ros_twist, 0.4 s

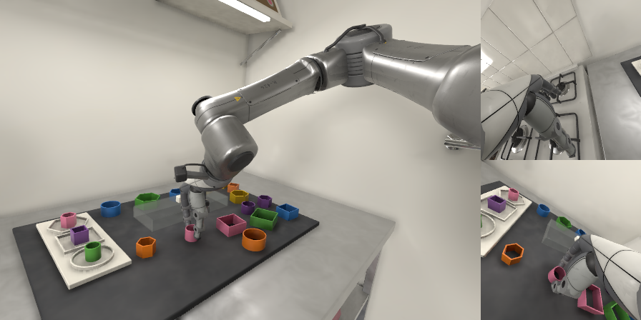R 521 -448 39, 0 0 -100, 77 -64 0, 17, tips 15 27 134, 16 72 136, 7 47 80, -11 44 71. L 674 0 254, 0 0 -100, -100 0 0, 104, tips 9 10 133, 25 -112 135, 7 -113 135, -11 -113 131. Base. Camera 291 8 320, 27 -93 -23, -95 -30 9

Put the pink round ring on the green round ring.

right_twist: {linear: {x: 0.030, y: 0.041, z: 0.100}, angular: {x: 0.00, y: 0.00, z: 0.00}}
right_gripper: {position: 0.000}
right_thumb: {thumb_x: 0.002, thumb_y: 0.021, thumb_z: -0.005}
right_index: {index_x: 0.004, index_y: -0.020, index_z: -0.005}
right_middle: {middle_x: 0.000, middle_y: 0.000, middle_z: -0.014}
right_ring: {ring_x: 0.000, ring_y: -0.001, ring_z: -0.011}
left_twist: {linear: {x: 0.000, y: 0.000, z: 0.000}, angular: {x: 0.00, y: 0.00, z: 0.00}}
left_gripper: {position: 0.104}
left_thumb: {thumb_x: 0.000, thumb_y: 0.000, thumb_z: 0.000}
left_index: {index_x: 0.000, index_y: 0.000, index_z: 0.000}
left_middle: {middle_x: 0.000, middle_y: 0.000, middle_z: 0.000}
left_ring: {ring_x: 0.000, ring_y: 0.000, ring_z: 0.000}
cmd_vel: {linear: {x: 0.000, y: 0.000}, angular: {z: 0.000}}
